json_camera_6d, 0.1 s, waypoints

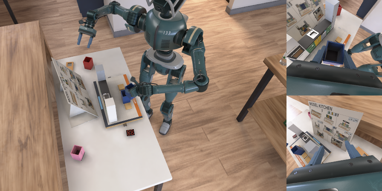R -412 -350 1637, -31 95 8, -93 -32 20, 68. L -79 -46 1531, -50 -8 86, 76 -52 40, 53. Base. Camera 1411, 2 -60 -80
{"right": {"position": [-0.412, -0.350, 1.637], "rotation": [-0.217, 0.013, -0.976, -0.926, -0.320, 0.201], "gripper": 0.068}, "left": {"position": [-0.079, -0.046, 1.531], "rotation": [-0.417, -0.851, -0.319, 0.756, -0.520, 0.398], "gripper": 0.053}, "base": [0.000, 0.000, 0.000]}

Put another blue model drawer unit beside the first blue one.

{"right": {"position": [-0.412, -0.350, 1.637], "rotation": [-0.208, 0.005, -0.978, -0.929, -0.314, 0.196], "gripper": 0.068}, "left": {"position": [-0.115, -0.100, 1.564], "rotation": [-0.309, -0.912, -0.270, 0.873, -0.385, 0.299], "gripper": 0.043}, "base": [0.000, 0.000, -0.001]}
